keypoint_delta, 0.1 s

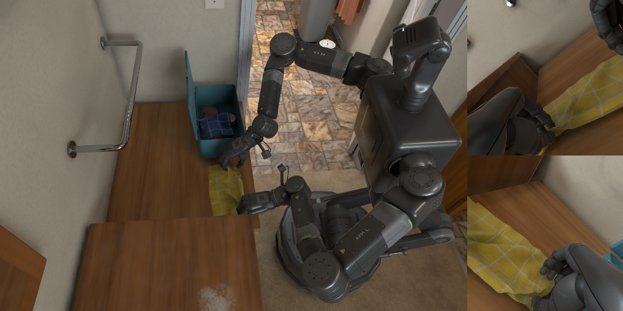R 28 972 677, -4 100 -1, -98 -4 -21, 34, tips 15 22 124, 21 71 125, 4 71 125, -12 72 122, -27 74 110. L 67 991 498, -37 93 -5, 92 37 13, 0, tips 15 -37 125, 22 -51 126, 3 -49 126, -13 -47 122, -28 -49 109. Base. Camera 1021, 3 80 60, 100 -3 0

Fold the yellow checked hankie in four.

R482485500505499500505501503t500500500i500500500m500500500r500500500l500500500 L500500500t504470487i497515493m501509495r500499500l500499500 B500500500
